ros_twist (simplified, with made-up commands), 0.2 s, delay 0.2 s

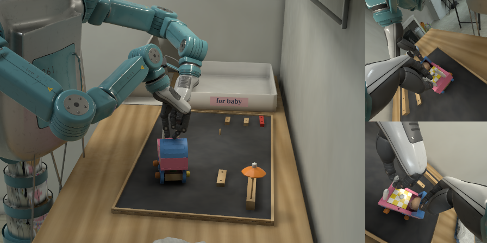R 434 78 153, -18 -5 -98, 95 24 -19, 0, tips 15 37 125, 16 56 125, 6 44 74. L 413 174 146, -5 -2 -100, -24 97 -1, 2, tips 15 -38 124, 24 -56 125, 7 -53 125. Base. Camera 1045 -1313 791, -36 86 -37, 92 39 1

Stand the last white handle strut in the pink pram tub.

right_twist: {linear: {x: 0.000, y: 0.000, z: 0.000}, angular: {x: 0.00, y: 0.00, z: 0.00}}
right_gripper: {position: 0.000}
right_thumb: {thumb_x: 0.000, thumb_y: 0.000, thumb_z: 0.000}
right_index: {index_x: -0.001, index_y: 0.006, index_z: 0.004}
right_middle: {middle_x: 0.000, middle_y: 0.000, middle_z: 0.000}
left_twist: {linear: {x: 0.000, y: 0.000, z: 0.000}, angular: {x: 0.00, y: 0.00, z: 0.00}}
left_gripper: {position: 0.009}
left_thumb: {thumb_x: 0.000, thumb_y: 0.011, thumb_z: 0.001}
left_index: {index_x: 0.000, index_y: -0.007, index_z: 0.001}
left_middle: {middle_x: 0.000, middle_y: -0.014, middle_z: -0.001}
cmd_vel: {linear: {x: 0.000, y: 0.000}, angular: {z: 0.00}}
